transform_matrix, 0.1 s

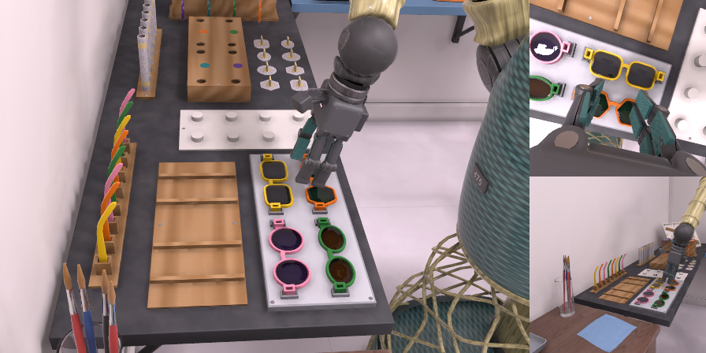R 510 -16 53, 27 0 -96, 0 -100 0, 55. Camera 695 738 640, -11 -77 -63, -99 9 6
matrix: 0.962 0.000 0.274 0.510 0.001 -1.000 -0.005 -0.016 0.274 0.005 -0.962 0.053; gripper: 0.055

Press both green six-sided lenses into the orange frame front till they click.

matrix: 0.962 -0.001 0.274 0.513 0.001 -1.000 -0.006 -0.016 0.274 0.006 -0.962 0.037
